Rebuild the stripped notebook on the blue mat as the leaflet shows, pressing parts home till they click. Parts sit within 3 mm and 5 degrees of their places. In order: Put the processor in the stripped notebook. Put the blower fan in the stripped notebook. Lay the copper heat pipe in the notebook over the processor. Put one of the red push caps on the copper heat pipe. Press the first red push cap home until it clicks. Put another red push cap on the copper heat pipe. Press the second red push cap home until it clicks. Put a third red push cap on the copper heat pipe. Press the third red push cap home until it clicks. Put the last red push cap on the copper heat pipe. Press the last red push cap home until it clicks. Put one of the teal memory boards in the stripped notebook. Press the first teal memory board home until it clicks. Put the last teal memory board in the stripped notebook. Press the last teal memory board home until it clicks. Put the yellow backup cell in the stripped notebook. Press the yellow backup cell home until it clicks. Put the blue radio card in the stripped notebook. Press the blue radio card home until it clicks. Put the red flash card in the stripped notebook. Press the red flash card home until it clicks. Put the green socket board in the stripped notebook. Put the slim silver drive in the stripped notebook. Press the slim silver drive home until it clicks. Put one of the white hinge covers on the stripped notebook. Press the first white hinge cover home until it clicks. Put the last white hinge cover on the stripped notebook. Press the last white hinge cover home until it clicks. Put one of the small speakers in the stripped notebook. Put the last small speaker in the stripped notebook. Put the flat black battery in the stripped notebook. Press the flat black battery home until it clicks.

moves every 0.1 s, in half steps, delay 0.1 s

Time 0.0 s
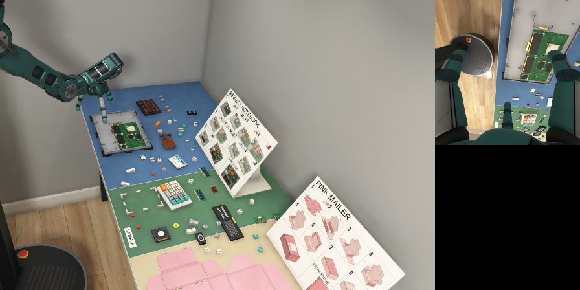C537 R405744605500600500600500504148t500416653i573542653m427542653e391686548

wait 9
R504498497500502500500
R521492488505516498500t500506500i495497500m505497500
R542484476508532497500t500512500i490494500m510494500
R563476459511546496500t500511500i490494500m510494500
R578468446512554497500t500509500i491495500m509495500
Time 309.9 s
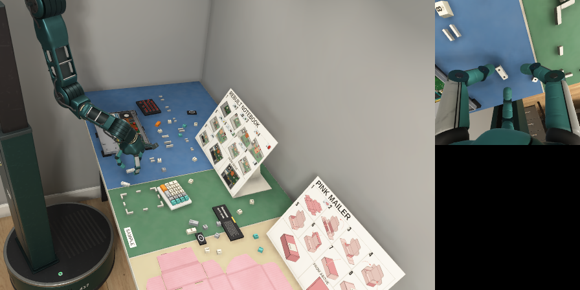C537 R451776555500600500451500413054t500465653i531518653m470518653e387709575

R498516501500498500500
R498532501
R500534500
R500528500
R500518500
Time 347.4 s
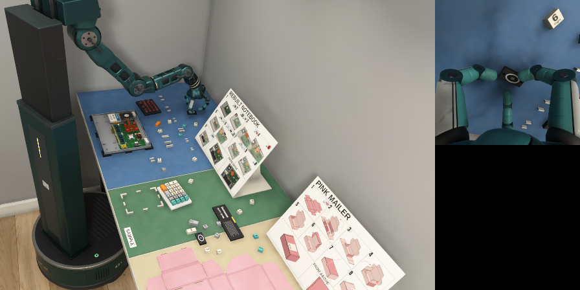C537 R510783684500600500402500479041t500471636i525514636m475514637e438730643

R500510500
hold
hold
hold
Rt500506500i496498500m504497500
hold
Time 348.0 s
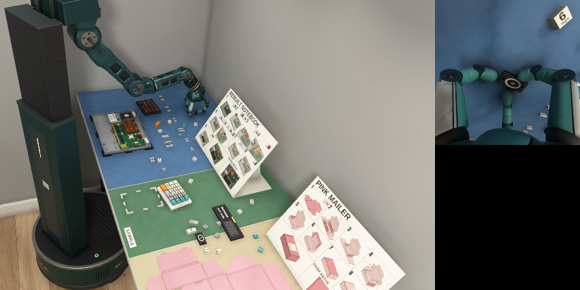C537 R510786684500600500402500479041t500471636i524514636m475514637e438730643

Rt500505500i496498500m504497500
Rt500503500i496498500m504497500
Rt500502500i496498500
Rt500498499i499499499m501499499
Rt500500498i496498497m505497497
Rt500503497i493496495m508495495
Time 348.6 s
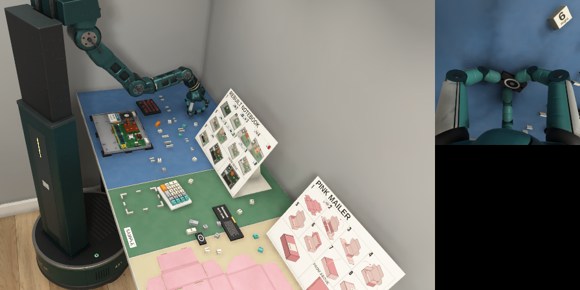C537 R510786684500600500402500479030t500477636i520512637m480512637e438730643

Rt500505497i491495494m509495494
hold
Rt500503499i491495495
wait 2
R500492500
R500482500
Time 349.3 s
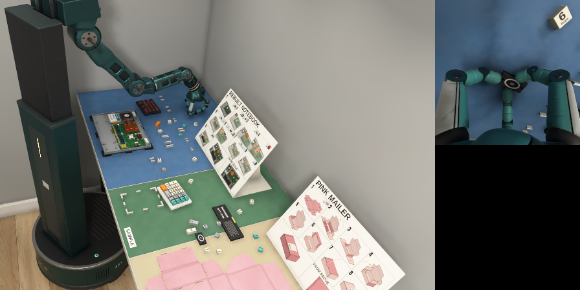C537 R510786684500600500402500479028t500479634i520512636m480511637e438730643

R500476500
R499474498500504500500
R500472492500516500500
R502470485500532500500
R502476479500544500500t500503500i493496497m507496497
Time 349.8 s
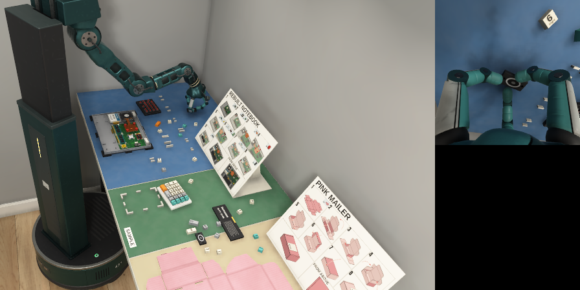C537 R510780683500600500401500484021t500482633i517510635m484509634e438730643

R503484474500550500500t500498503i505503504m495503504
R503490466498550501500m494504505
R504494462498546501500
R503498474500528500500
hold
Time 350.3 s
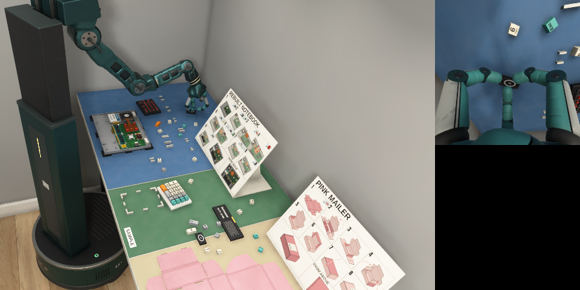C537 R511776675500600500403500526023t500480636i517510636m483510636e439729643

hold
hold
R497498513500490500500t500496500i504502500m496502500
R497498526500480500500t500492500i507504500m492504500
R495498536500474500500
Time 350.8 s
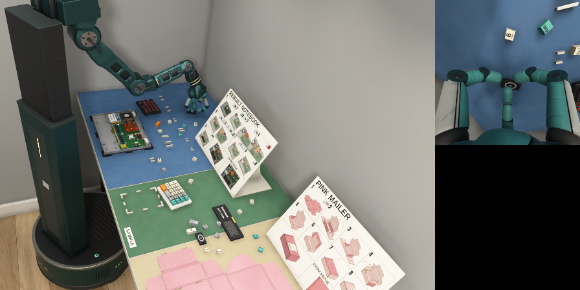C537 R511776675500600501404500528026t500479636i519511636m482510636e440729643

R495500541498470501500
R495502536498474501500t500498500
R495506528500480500500
R497510513
R499514504502496499500
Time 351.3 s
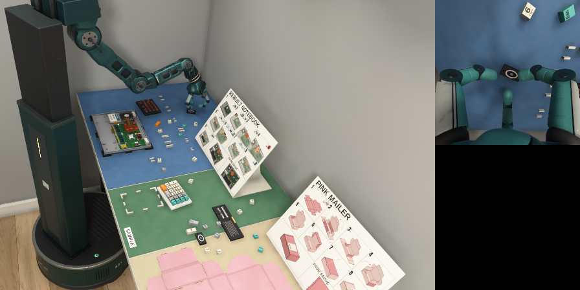C537 R510776684500600500400500505041t500471636i525514636m475514636e439727646

R500514500
R499510498500500500500
R500506500
R500504500
hold
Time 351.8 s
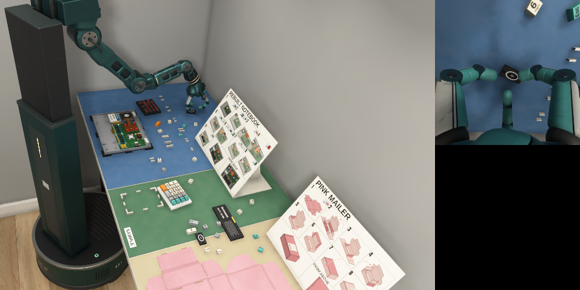C537 R509779685500600500400500504041t500471636i525514636m475514636e439728646

hold
hold
R499514502500498500500
R499528502500496500500
R499530502
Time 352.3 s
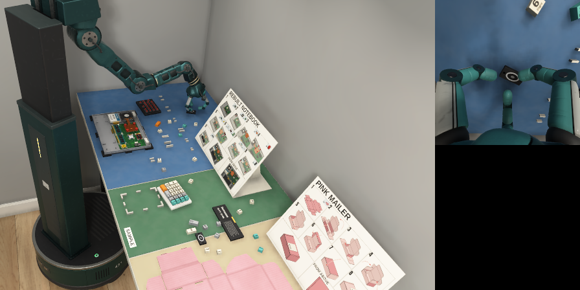C537 R509781685500600500400500503041t500471636i525514636m475514636e439728646

R498524501
R500514500
R500508500
hold
hold
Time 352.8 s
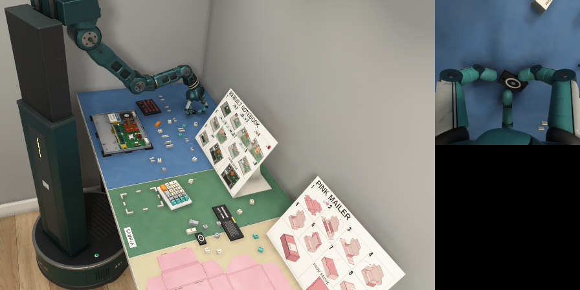C537 R509786685500600500400500502041t500471636i525514636m475514636e439728646

hold
Rt500506500i496498500m504498500
hold
Rt500505500i496498500m504498500
Rt500503500i496498500m504498500
Rt500502500i496498500m504498500
Rt500498500i499500500m501500500
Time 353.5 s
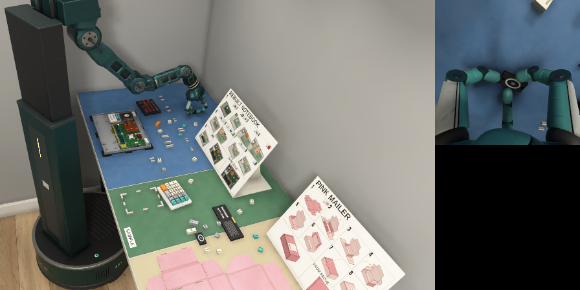C537 R509785685500600500400500502030t500477636i520512636m479512636e439728646

Rt500500499i497498498m503498498
Rt500502498i494497496m506497496
Rt500505496i491495494m509495494
Rt500504497
Rt500502499
hold
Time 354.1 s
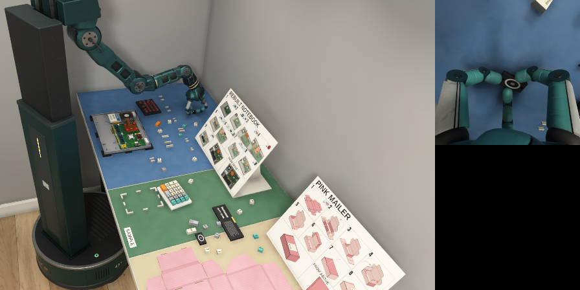C537 R509785685500600500400500502028t500480634i520512636m480512636e439728646

hold
hold
R500492500
R500484500
R500478500
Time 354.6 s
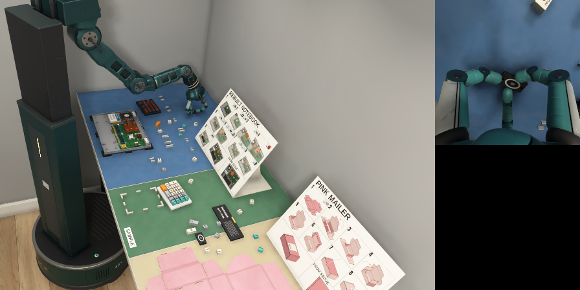C537 R509784685500600500400500502028t500480634i520512636m480512636e439728646

R499474498500502500500
R501466487500510500500
R503462472500520500500
R508470452500534500500
R510484437500542500500
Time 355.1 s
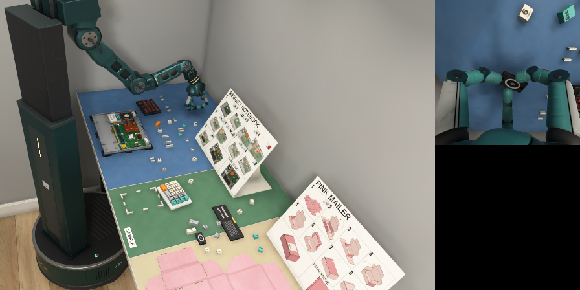C537 R510776681500600500401500512028t500480634i520512636m480512636e439728645

R508494440500540500500
R506498453498530501500
R503498474498516501500
hold
R500500500
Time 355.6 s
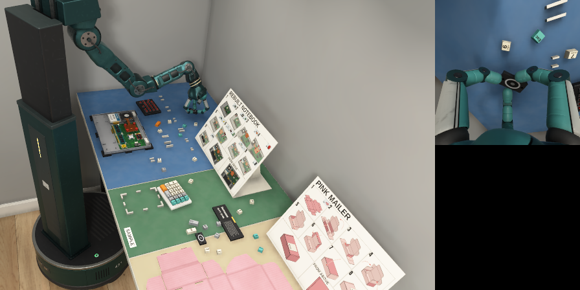C537 R511775669500600500407500538028t500480634i520512636m480512636e440730642

hold
hold
B497500505
B493500512
B488500523
B483499532
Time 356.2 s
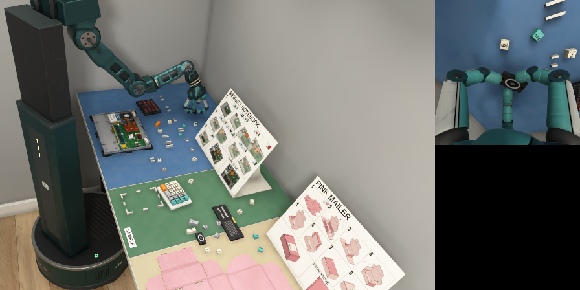C537 R510775671500600500407500536028t500480634i520512636m480512636e438729641

R496498501 B477499541
B472499548
B468498555
B465498562
B462498567
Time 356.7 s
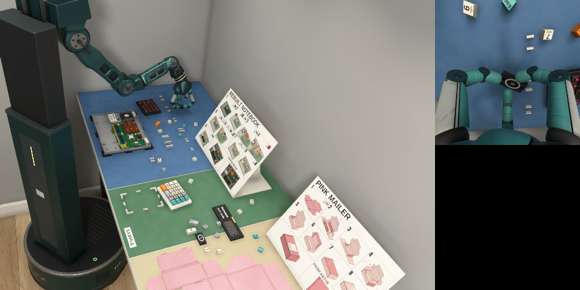C537 R489775679500600500402500521028t500480634i520512636m480512636e424729639

B459497572
R498498500 B456497578
B454497580
B453496582
B453496584
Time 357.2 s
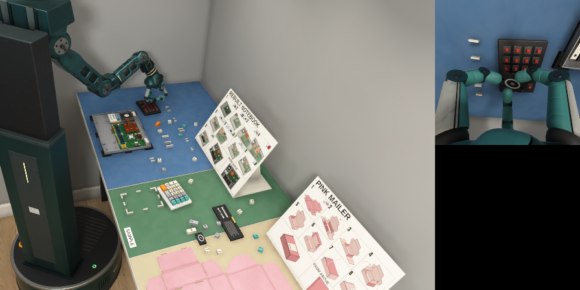C537 R452775686501600500400500494028t500480634i520512636m480512636e399729630

B453496583
B453496581
B455496579
B456496576
B458497572
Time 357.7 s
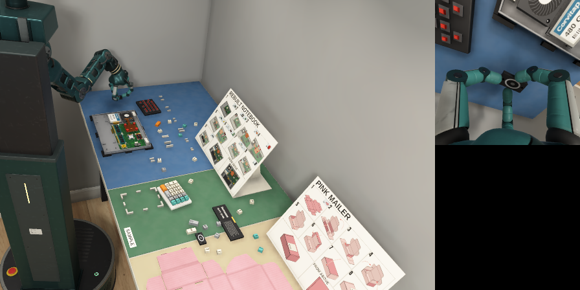C537 R409775682501600500407501464028t500480634i520512636m480512636e376729612

R502502501 B461497567
B465497561
B468498555
R502500501t500502499 B472498547
B477498540
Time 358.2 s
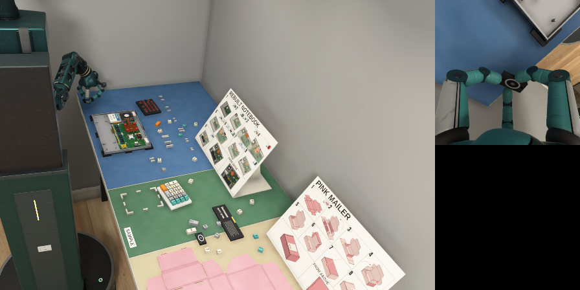C537 R377775668501600500418501442028t500480634i520512636m480512636e362729593

B482499532
R501502501 B487499522
R503502503 B492499515
R503502503
hold
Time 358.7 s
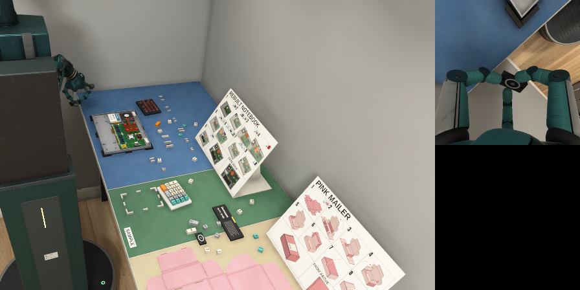C537 R365775660500600500425501434028t500480634i520512636m480512636e358730584

hold
hold
hold
hold
hold
